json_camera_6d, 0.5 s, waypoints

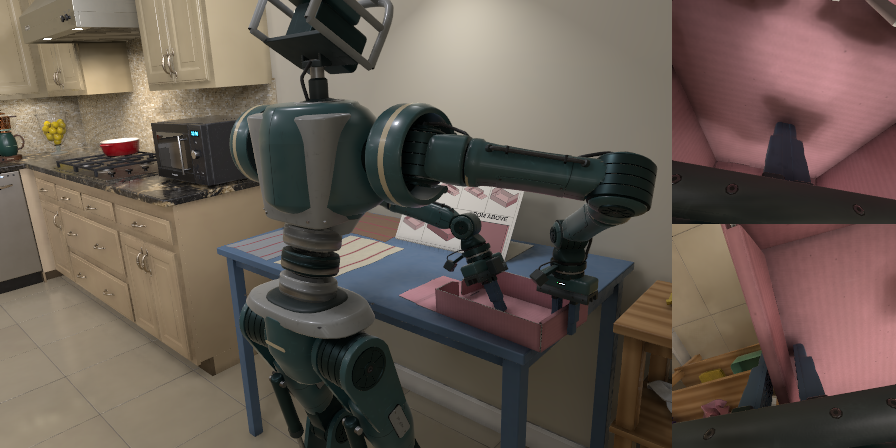R 494 221 1123, 6 96 27, -63 -17 75, 22. L 393 197 1240, 36 92 -13, 77 -22 60, 0. Base. Camera 1374, -7 -96 -28
{"right": {"position": [0.494, 0.221, 1.123], "rotation": [-0.771, 0.219, -0.599, -0.634, -0.170, 0.754], "gripper": 0.022}, "left": {"position": [0.393, 0.197, 1.240], "rotation": [-0.521, 0.315, 0.793, 0.772, -0.222, 0.596], "gripper": 0.000}, "base": [0.000, 0.000, 0.000]}

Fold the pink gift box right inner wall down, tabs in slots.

{"right": {"position": [0.494, 0.199, 1.116], "rotation": [-0.770, 0.219, -0.599, -0.635, -0.170, 0.754], "gripper": 0.022}, "left": {"position": [0.391, 0.206, 1.245], "rotation": [-0.531, 0.299, 0.793, 0.771, -0.217, 0.599], "gripper": 0.000}, "base": [0.000, 0.000, 0.000]}
